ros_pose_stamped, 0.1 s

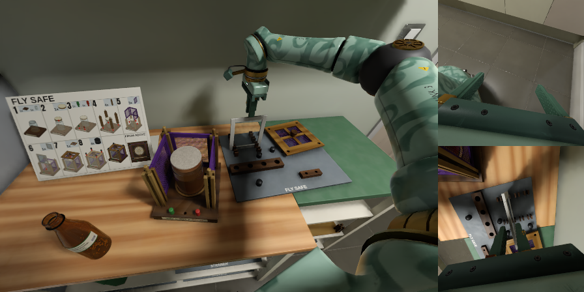R 565 -372 1017, 0 -1 -100, 96 -28 0, 20. L -97 336 468, -71 -1 -71, 12 98 -13, 110. Base. Head -27 44. Camera 150 -37 1350, 64 -32 -70, -45 -89 0
right_pose: {position: {x: 0.5645, y: -0.3721, z: 1.0166}, orientation: {x: 0.799, y: 0.602, z: -0.003, w: 0.002}}
right_gripper: {position: 0.0195}
left_pose: {position: {x: -0.0970, y: 0.3363, z: 0.4679}, orientation: {x: -0.080, y: -0.920, z: 0.037, w: 0.382}}
left_gripper: {position: 0.1100}
base: {forward: 0.0000, left: 0.0000, turn_left: 0.000}
head: {pan: -0.465, tilt: 0.773}

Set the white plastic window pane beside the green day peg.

right_pose: {position: {x: 0.5644, y: -0.3730, z: 1.0082}, orientation: {x: 0.799, y: 0.602, z: -0.003, w: 0.002}}
left_pose: {position: {x: -0.0971, y: 0.3362, z: 0.4678}, orientation: {x: -0.080, y: -0.920, z: 0.037, w: 0.382}}
base: {forward: 0.0001, left: 0.0000, turn_left: 0.000}
